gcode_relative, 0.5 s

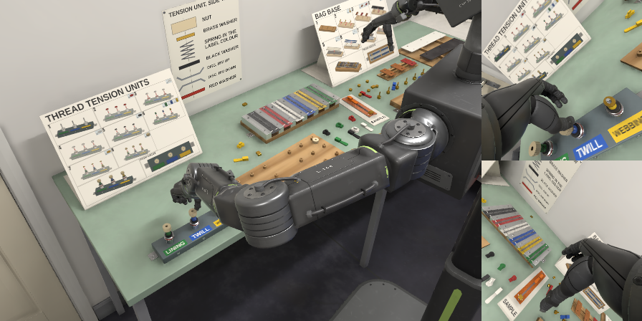R 442 -359 291, 0 0 -100, 100 0 0, 81, tips 13 -10 103, 18 89 104, 3 90 105, -11 90 102, -24 88 86. L 521 410 86, 0 1 -100, -99 10 0, 26, tips 15 -22 104, 20 -61 106, 6 -61 105, -9 -34 55, -18 -32 50. Base. Camera -157 873 933, 54 -53 -65, -72 -69 -4

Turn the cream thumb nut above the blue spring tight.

T1 G91 G1 X-0.4 Y0.4 Z0.1
T2 G91 G1 X24.2 Y14.2 Z-0.4 A-0.1 B0.1 C3.7 S33.1
T2 M100 (thumb) -2.3 1.7 0.4
M100 (base) -0.2 -0.3 0.0
